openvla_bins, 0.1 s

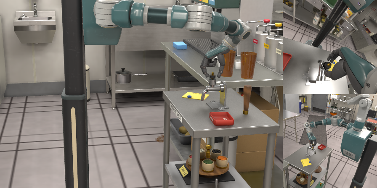R 311 -86 1986, -1 96 29, -98 -6 18, 34, tips 15 22 125, 23 71 125, 7 71 125, -10 40 66, -21 40 59. Base. Camera 652, 1 -96 -30

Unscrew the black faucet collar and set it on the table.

128 128 128 127 169 140 92 128 128 128 128 128 128 128 128 128 128 128 128 128 128 128 128 128 128
